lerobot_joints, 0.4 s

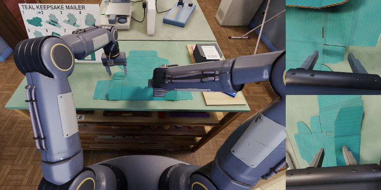R joints -23 25 8 118 -73 38 -5, 474 -68 55, 57 -1 -82, -82 2 -57, 49. L joints -15 47 -8 68 -12 69 13, 581 135 32, -1 -6 -100, 1 100 -6, 79. Torso joints 453. Base. Head 0 54. Camera 45 0 576, 58 0 -81, 0 -100 0
{"right_j1.pos": -23.3, "right_j2.pos": 24.5, "right_j3.pos": 8.5, "right_j4.pos": 117.8, "right_j5.pos": -72.5, "right_j6.pos": 38.4, "right_j7.pos": -4.6, "right_grip.pos": 44, "left_j1.pos": -14.7, "left_j2.pos": 46.7, "left_j3.pos": -8.0, "left_j4.pos": 67.6, "left_j5.pos": -11.6, "left_j6.pos": 69.4, "left_j7.pos": 12.9, "left_grip.pos": 72, "t1.pos": 452.8, "forward.pos": 0.0, "left.pos": 0.0, "turn_left.pos": 0.0, "pan.pos": 0.0, "tilt.pos": 54.4}

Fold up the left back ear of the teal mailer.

{"right_j1.pos": -23.5, "right_j2.pos": 25.1, "right_j3.pos": 8.1, "right_j4.pos": 117.9, "right_j5.pos": -73.8, "right_j6.pos": 38.0, "right_j7.pos": -3.3, "right_grip.pos": 45, "left_j1.pos": -14.4, "left_j2.pos": 48.6, "left_j3.pos": -7.8, "left_j4.pos": 67.7, "left_j5.pos": -11.3, "left_j6.pos": 67.1, "left_j7.pos": 13.2, "left_grip.pos": 72, "t1.pos": 452.5, "forward.pos": -0.1, "left.pos": 0.0, "turn_left.pos": 0.0, "pan.pos": 0.0, "tilt.pos": 54.4}
